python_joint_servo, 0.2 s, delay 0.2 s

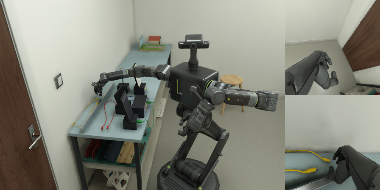R joints -26 73 31 65 43 -66 65, 252 -825 50, 0 0 -100, 0 -100 0, 12, tips 18 28 107, 18 66 108, 6 44 74, -10 41 66, -22 39 60. L joints 140 68 -117 100 104 -63 83, 508 299 388, 17 -70 -70, -81 -50 30, 14, tips 17 -27 106, 17 -67 107, 6 -44 74, -10 -41 67, -22 -39 60. Torso joints 286. Base. Camera 1245 889 1078, -58 -66 -47, -73 68 -5
right.servo_j([-0.460, 1.272, 0.539, 1.128, 0.749, -1.149, 1.142])
right.gripper.move(0.012)
right.move_thumb(0.018, 0.028, 0.107)
right.move_index(0.018, 0.066, 0.108)
right.move_middle(0.006, 0.044, 0.074)
right.move_ring(-0.010, 0.041, 0.066)
right.move_little(-0.022, 0.039, 0.060)
left.servo_j([2.448, 1.193, -2.035, 1.744, 1.808, -1.104, 1.455])
left.gripper.move(0.014)
left.move_thumb(0.017, -0.027, 0.106)
left.move_index(0.017, -0.067, 0.107)
left.move_middle(0.006, -0.044, 0.074)
left.move_ring(-0.010, -0.041, 0.067)
left.move_little(-0.022, -0.039, 0.060)
torso.move(0.286)
base.move(0.000, 0.000, 0.000)

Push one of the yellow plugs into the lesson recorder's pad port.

right.servo_j([-0.291, 1.303, 0.303, 0.976, 0.810, -1.034, 1.105])
right.gripper.move(0.013)
right.move_index(0.017, 0.066, 0.108)
right.move_middle(0.006, 0.043, 0.075)
right.move_ring(-0.010, 0.040, 0.065)
right.move_little(-0.021, 0.039, 0.060)
left.move_middle(0.006, -0.043, 0.074)
left.move_little(-0.021, -0.039, 0.060)
